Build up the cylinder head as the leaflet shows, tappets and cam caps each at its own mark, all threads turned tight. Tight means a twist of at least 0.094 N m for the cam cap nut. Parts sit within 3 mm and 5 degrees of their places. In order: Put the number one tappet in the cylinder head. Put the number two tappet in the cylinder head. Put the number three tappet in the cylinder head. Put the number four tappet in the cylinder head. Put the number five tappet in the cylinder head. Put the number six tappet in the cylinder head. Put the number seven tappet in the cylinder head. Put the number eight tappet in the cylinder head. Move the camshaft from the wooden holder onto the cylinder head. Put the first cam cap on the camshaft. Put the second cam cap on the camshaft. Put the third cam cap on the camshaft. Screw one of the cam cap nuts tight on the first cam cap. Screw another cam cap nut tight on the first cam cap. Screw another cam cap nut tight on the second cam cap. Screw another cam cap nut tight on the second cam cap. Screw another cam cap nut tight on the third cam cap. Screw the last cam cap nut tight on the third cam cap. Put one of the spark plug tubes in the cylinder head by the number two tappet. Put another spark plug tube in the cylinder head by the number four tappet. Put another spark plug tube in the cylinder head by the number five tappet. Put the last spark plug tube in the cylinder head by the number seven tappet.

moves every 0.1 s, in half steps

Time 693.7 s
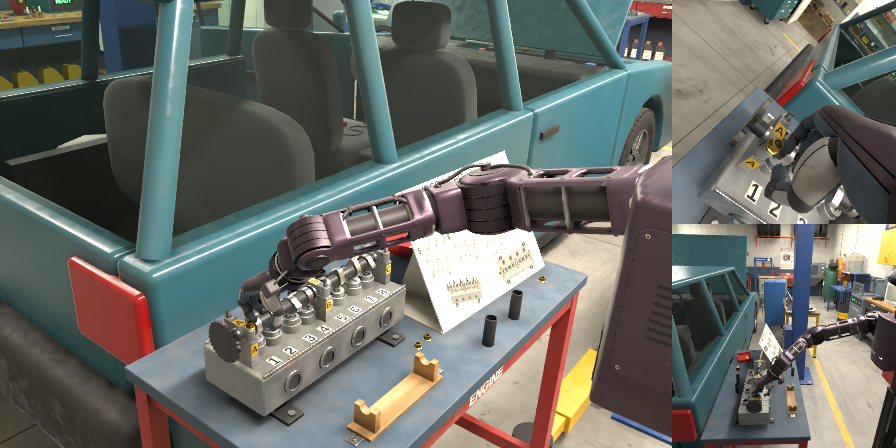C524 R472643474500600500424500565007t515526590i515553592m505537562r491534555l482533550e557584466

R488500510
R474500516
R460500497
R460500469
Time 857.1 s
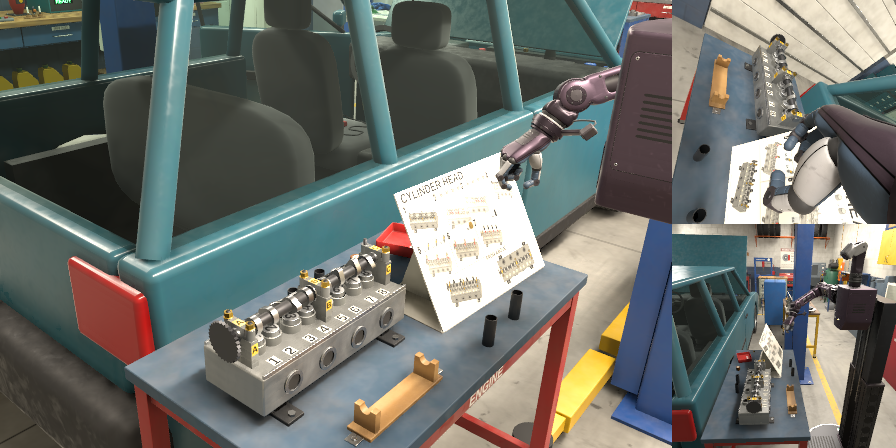C524 R590611547500600501404500473014t514521591i515558592m505536562r491534555l482533550e672542545

hold
R498500498
hold
hold
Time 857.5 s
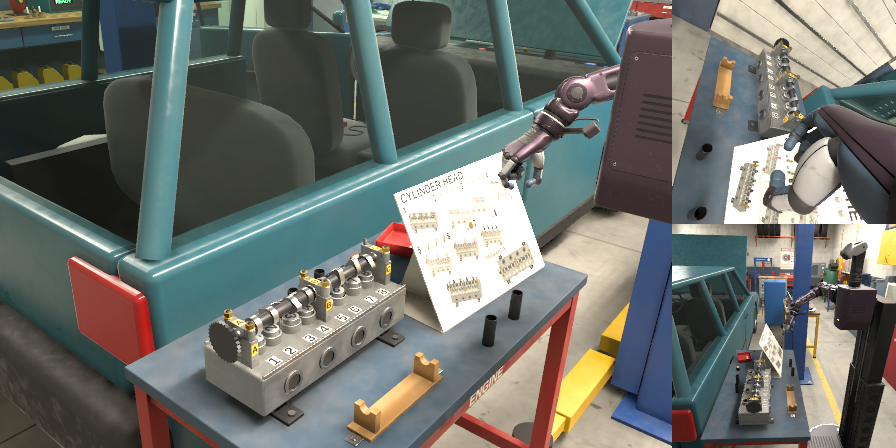C524 R591611547500600500404500472014t514521591i515558592m505536562r491534555l482533550e673542545

B504497500
B511491500
B520483499
B528476499
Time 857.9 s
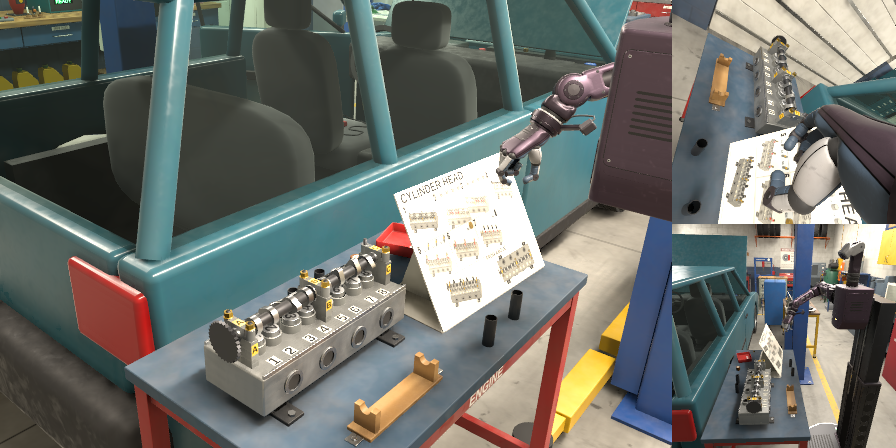C524 R590611553500600501404500472014t514521591i515558592m505536562r491534555l482533550e672542550

B535470499
B542464499
B547460498
B551457498
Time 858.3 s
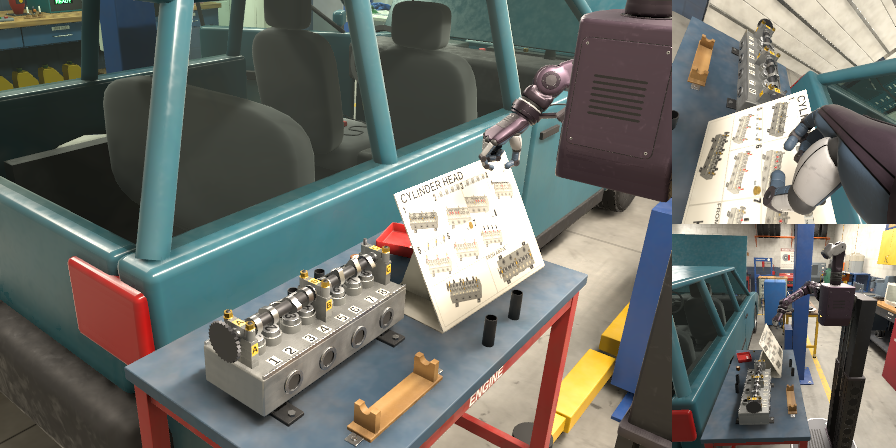C524 R586611577500600500404500472014t514521591i515558592m505536562r491534555l482533550e668542571

B552455498
B554454498
R498500500 B553455498
B551457498
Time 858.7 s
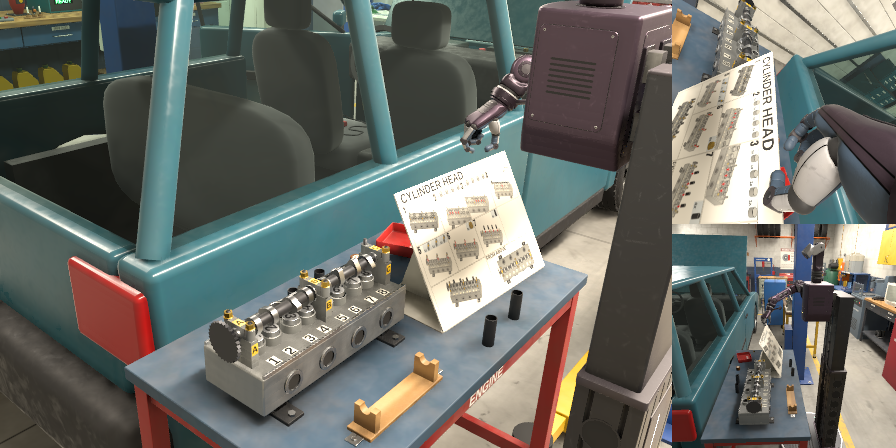C524 R582611606500600500404500473014t514521591i515558592m505536562r491534555l482533550e664542599

B548459498
B543464498
B536469499
B530474499
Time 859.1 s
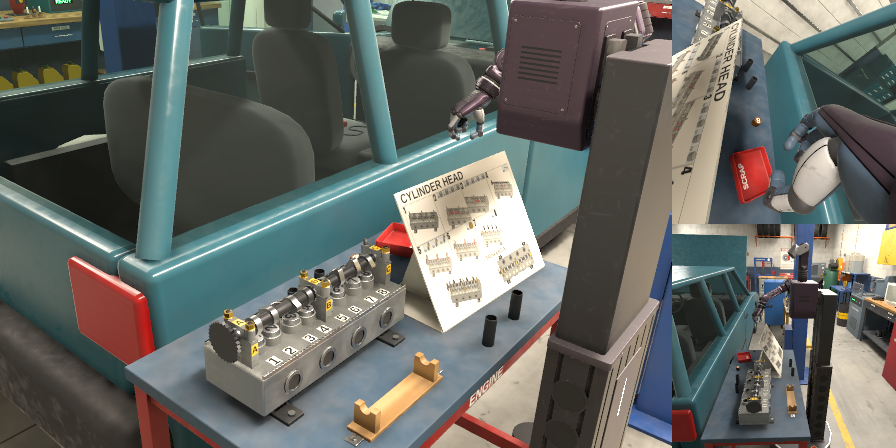C524 R578611628500600500404500473014t514521591i515558592m505536562r491534555l482533550e660542622

B522481499
B513489499
hold
hold
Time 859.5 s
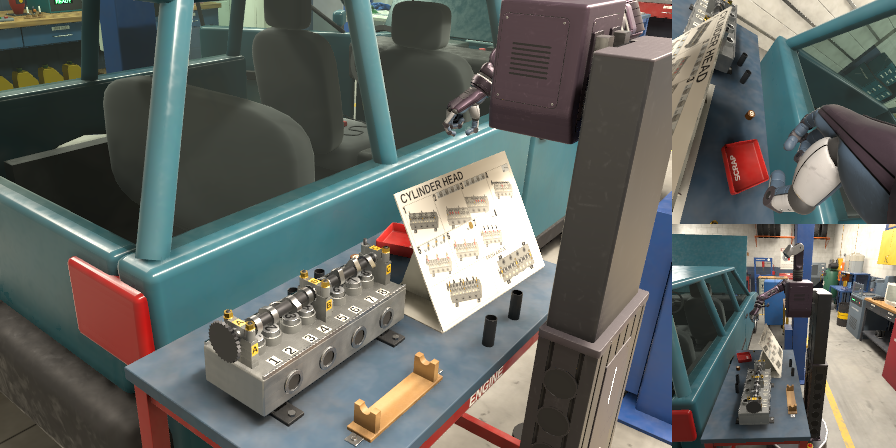C524 R578611635500600500404500473014t514521591i515558592m505536562r491534555l482533550e659542630

hold
hold
hold
hold
